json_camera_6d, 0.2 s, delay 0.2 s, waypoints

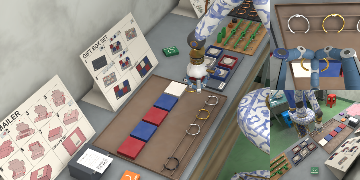R 273 -1 1682, 12 79 60, -87 37 -31, 3, tips 0 -10 132, 8 4 132, -9 5 132. Base. Camera 1172, -6 -77 -63
{"arm": {"position": [0.273, -0.001, 1.682], "rotation": [0.473, 0.490, -0.732, -0.873, 0.373, -0.314], "gripper": 0.003, "thumb": [0.000, -0.010, 0.132], "index": [0.008, 0.004, 0.132], "middle": [-0.009, 0.005, 0.132]}, "base": [0.000, 0.000, 0.000]}

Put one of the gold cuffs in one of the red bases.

{"arm": {"position": [0.298, -0.067, 1.759], "rotation": [0.471, 0.492, -0.732, -0.874, 0.373, -0.311], "gripper": 0.000, "thumb": [0.000, -0.008, 0.131], "index": [0.004, 0.005, 0.130], "middle": [-0.005, 0.001, 0.129]}, "base": [0.000, 0.000, 0.000]}
